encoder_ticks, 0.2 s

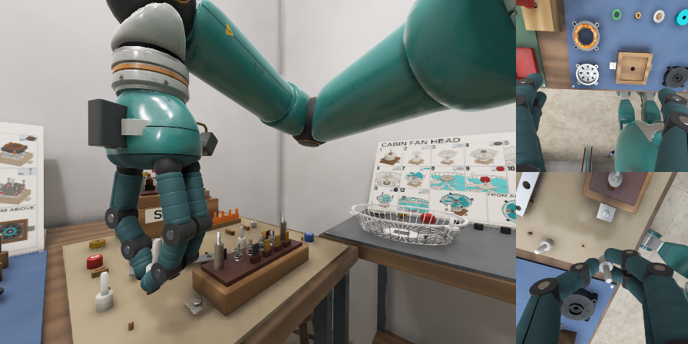R joints 97 61 -53 136 -84 100 75, 348 -124 71, 1 1 -100, -93 -37 -1, 5, tips 0 -11 145, 12 11 147, -12 12 146. L joints 142 90 -83 107 -60 106 -39, 424 286 272, 0 0 -100, 0 -100 0, 126, tips 0 75 145, 12 -74 147, -12 -74 147. Torso joints 389. Base. Head -46 1. Camera 159 -65 158, 70 -72 -2, -72 -70 0
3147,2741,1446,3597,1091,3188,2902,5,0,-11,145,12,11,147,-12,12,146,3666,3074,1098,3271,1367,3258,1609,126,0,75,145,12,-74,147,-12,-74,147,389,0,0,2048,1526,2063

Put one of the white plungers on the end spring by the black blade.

3139,2851,1501,3601,1157,3188,2862,0,0,-4,142,12,5,144,-12,6,144,3665,3074,1098,3272,1367,3257,1609,126,0,75,145,12,-74,147,-12,-74,147,389,0,0,2048,1527,2064
